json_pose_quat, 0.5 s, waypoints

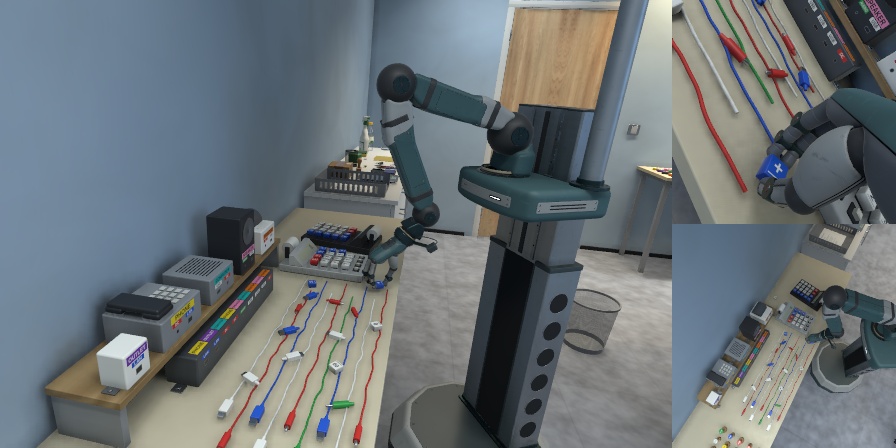R 382 -43 828, 2 -9 -100, 100 -5 3, 19, tips 16 30 124, 24 64 126, 7 64 125. Base. Camera 846 963 1373, -29 -90 -32, -96 29 5
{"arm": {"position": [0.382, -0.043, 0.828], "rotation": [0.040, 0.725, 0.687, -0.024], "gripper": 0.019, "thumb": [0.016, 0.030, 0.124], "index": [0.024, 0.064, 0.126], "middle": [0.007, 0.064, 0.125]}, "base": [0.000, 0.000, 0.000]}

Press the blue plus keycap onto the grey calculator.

{"arm": {"position": [0.389, -0.156, 0.876], "rotation": [0.082, 0.820, 0.567, -0.006], "gripper": 0.004, "thumb": [0.016, 0.038, 0.122], "index": [0.023, 0.059, 0.125], "middle": [0.006, 0.059, 0.124]}}
